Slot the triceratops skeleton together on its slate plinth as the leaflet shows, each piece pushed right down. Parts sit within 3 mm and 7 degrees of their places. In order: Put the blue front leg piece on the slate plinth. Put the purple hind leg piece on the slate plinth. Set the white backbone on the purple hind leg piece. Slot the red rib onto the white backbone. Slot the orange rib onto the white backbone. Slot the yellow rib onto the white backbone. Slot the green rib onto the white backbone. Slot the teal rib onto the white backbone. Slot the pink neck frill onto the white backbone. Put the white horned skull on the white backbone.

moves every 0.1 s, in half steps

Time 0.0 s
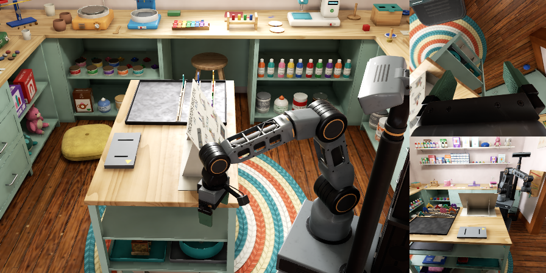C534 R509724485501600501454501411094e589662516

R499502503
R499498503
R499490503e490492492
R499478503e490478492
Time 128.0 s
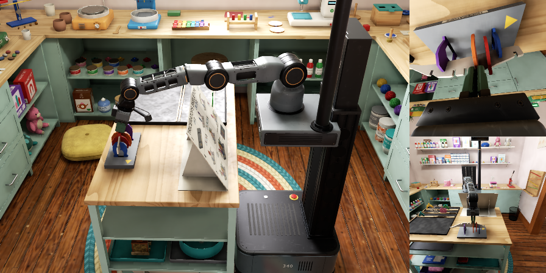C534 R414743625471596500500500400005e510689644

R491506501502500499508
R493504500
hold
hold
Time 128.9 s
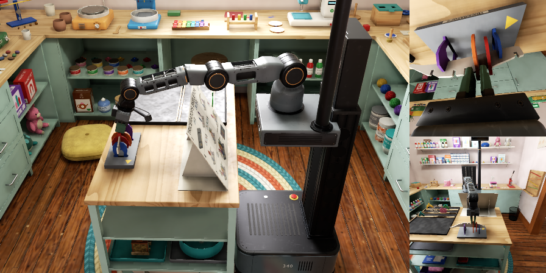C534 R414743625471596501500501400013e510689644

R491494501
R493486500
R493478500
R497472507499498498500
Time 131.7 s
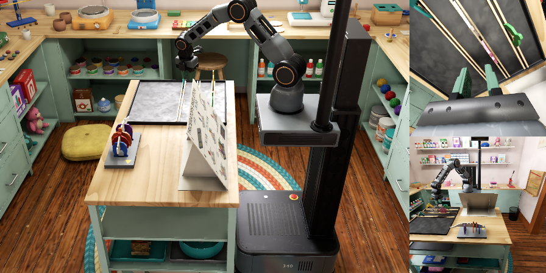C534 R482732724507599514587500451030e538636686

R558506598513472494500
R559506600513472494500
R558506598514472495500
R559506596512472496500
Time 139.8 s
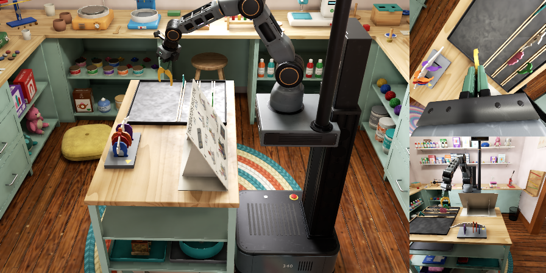C534 R455703690472593523562499579005e545625668

R434516412500470500500
R433522410498470501500
R433524410498470501500
R433526410500470500500
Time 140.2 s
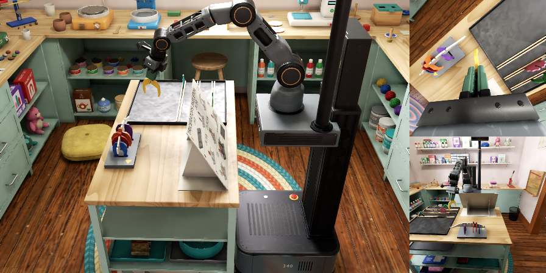C534 R441707670468593516543499590005e536631662

R434526412500470500500
R436526411498470501500
R437526412498470501500
R437530415500472500500
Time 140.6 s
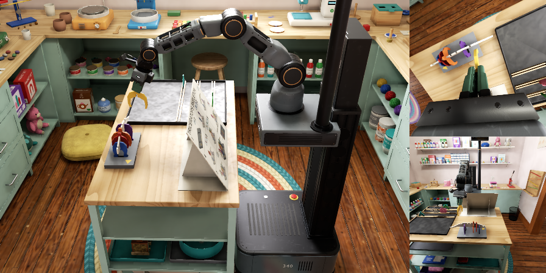C534 R429712651466593509522499597005e526641656

R440534420500474500500
R446540428498476501500
R455542441498480501500
R463544453498484501500
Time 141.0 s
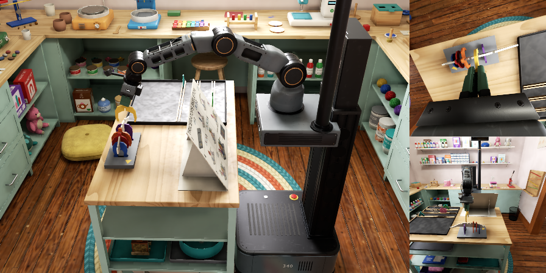C534 R419720636465593503506499600005e517655650

R469544463500488500500
R475542474500490500500
R483540485
R488536494498498501500
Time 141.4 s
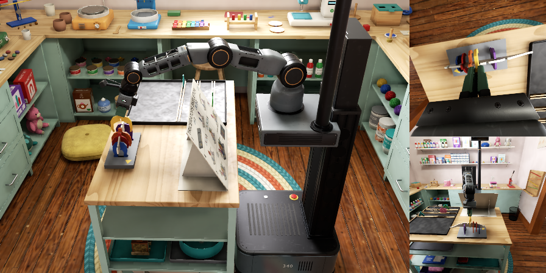C534 R415728631465594501500499600005e513666647

R492528498
R496522501
R497514502
R497508502
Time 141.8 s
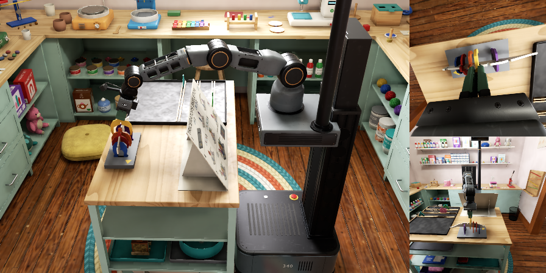C534 R415732630464593500500500600005e513668647

hold
hold
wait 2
R494504502
R492504503
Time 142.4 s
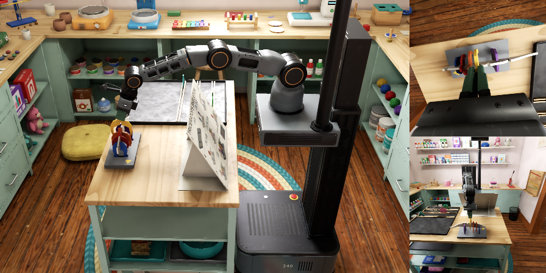C534 R415732630464593500500500600005e513668647

R492504503
hold
hold
R497506502
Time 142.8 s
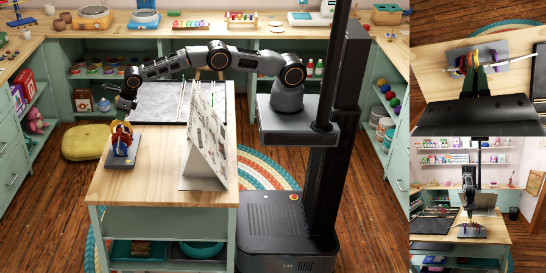C534 R414732630464593500500500600005e512669647

R495508503
R495510503
R495512503
R495512503
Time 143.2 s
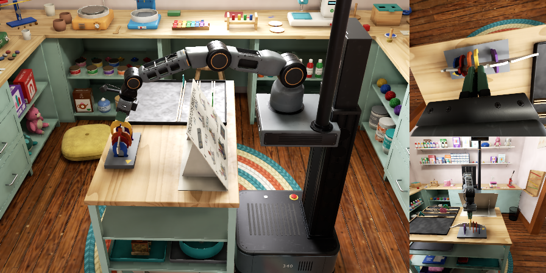C534 R414734631464593500500500600005e512670647

R495510503
hold
hold
R496502501
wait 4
R497502499
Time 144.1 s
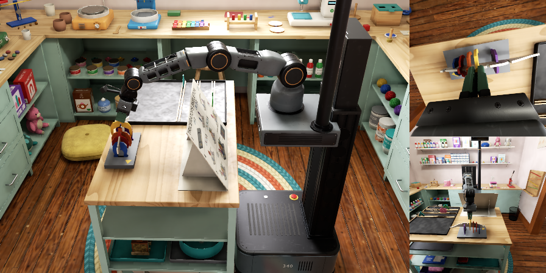C534 R414734631464593500500500600005e512670647

hold
hold
hold
hold
R497506502
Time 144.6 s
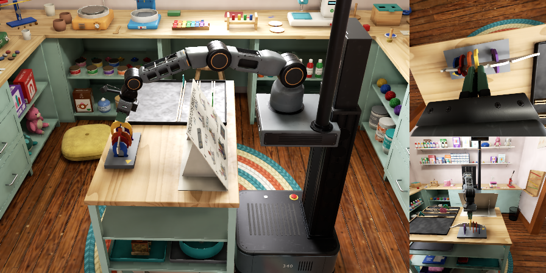C534 R414734631464593500500500600005e512670647

hold
R497508502
R497512502
R497518502
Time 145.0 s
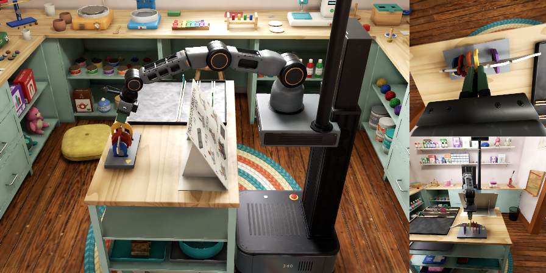C534 R415735631464593500500500600005e512670647

R494520502
R494522502
R496524501
R496526501
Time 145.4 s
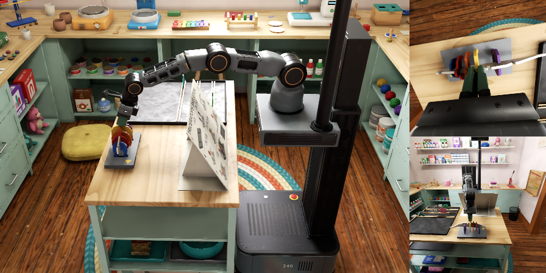C534 R415740631464593500500500600005e512672647

R496524501
R495518503
R495512503
R497510502
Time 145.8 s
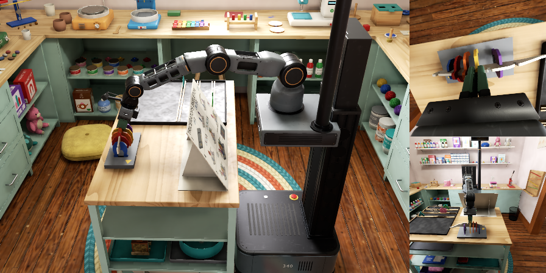C534 R415743631464593500500500600005e511674647

R496508501
hold
hold
R496506501502500499510
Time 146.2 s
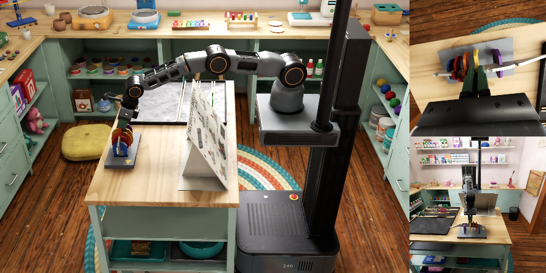C534 R415743631464593500500500600005e511674647

R496504501502500499508
R496502501
hold
hold
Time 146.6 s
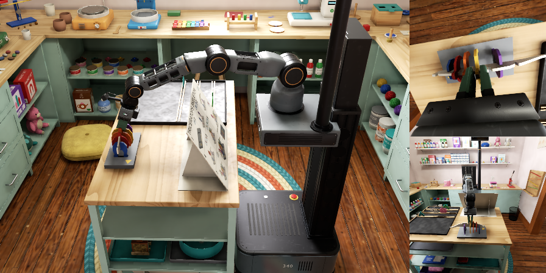C534 R415742631464593501500499600013e511674646

hold
R495504503
hold
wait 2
R496498501
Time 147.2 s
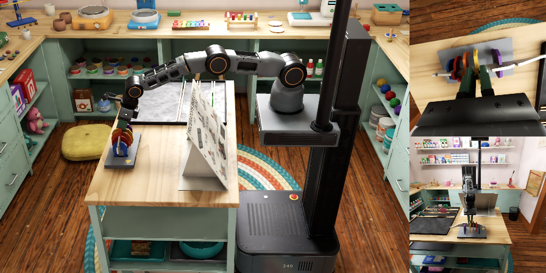C534 R415742631464593501500499600013e511674647

R496492501
R496484501
R497480502
R498474508499502498500
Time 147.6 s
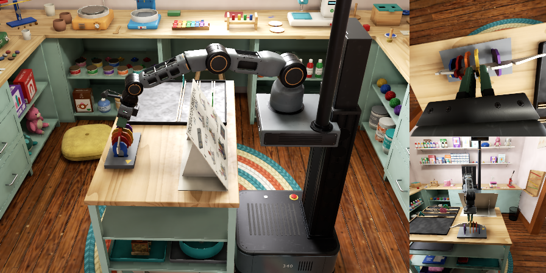C534 R415739631464593501500499600013e512672647

R502472518499504498517
R508472529500510500500
R514472539501514502500
R521476551498518501500
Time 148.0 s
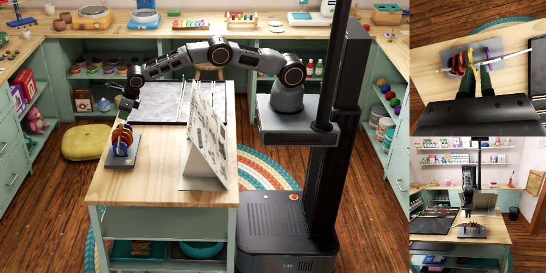C534 R417732636464593503507499600018e514663649

R524480563498522501500
R531490576500526500500
R539498588500532500500
R543506597501536502500
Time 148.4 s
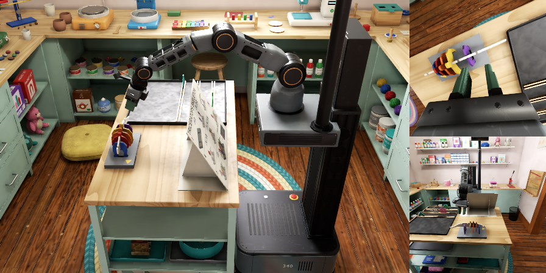C534 R424729651464593510526500597030e519652655

R544510603501536502500
R547512604500536500500
R548512601500538500500
R554512599503538501500
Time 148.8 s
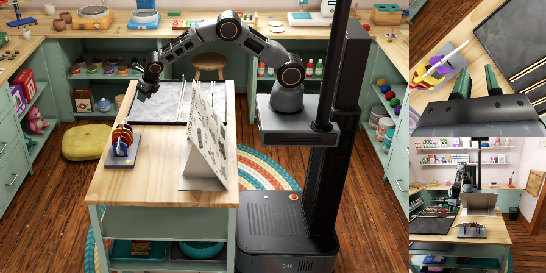C534 R434730670467593518548500588030e524644662

R556512592503538501500
R563512585501538502500
R571512578501538502500
R579512572503538501500
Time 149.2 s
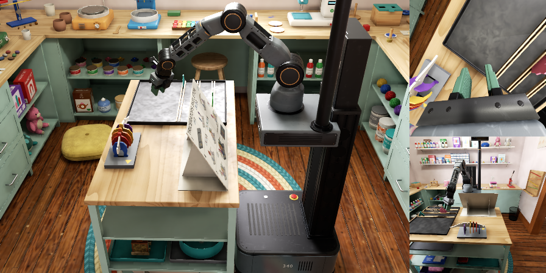C534 R449732691472592529573500568030e529638668

R585512563502538499500
R591512554502538499500
R596512551502538499500
R599512546502536499500
